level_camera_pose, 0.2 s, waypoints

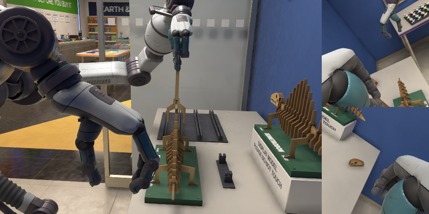R -73 241 404, 0 100 -1, 100 0 -7, 50, tips 22 23 153, 30 93 155, 6 94 154. L 57 106 864, 0 100 -9, -11 9 99, 0, tips 21 -47 153, 25 -68 155, 9 -56 78. Base. Camera 489, 0 28 96, 100 -1 0
R482560351500600499600500493050t500500500i500500500m500500500 L514527466500600491489509599000t500500500i500500500m500500500 B500500500

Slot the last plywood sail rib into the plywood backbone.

L514540466500600490489510599000t501491498i501509497
